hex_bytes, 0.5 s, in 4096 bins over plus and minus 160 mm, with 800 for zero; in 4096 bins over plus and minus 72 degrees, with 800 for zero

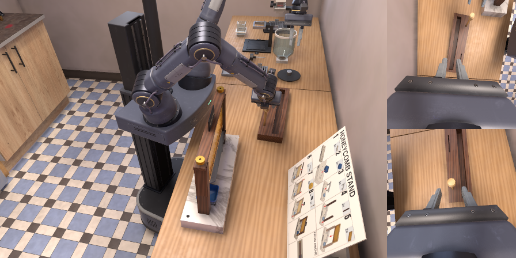R 256 798 1033, 17 81 56, 95 0 -30, 50. L 408 643 1265, -10 92 -38, -97 -1 23, 22. Base. Camera 981, -4 66 75, 100 6 0

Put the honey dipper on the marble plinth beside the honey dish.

818806A3D7FB8097FC8B3800800800800800800CCC800800800
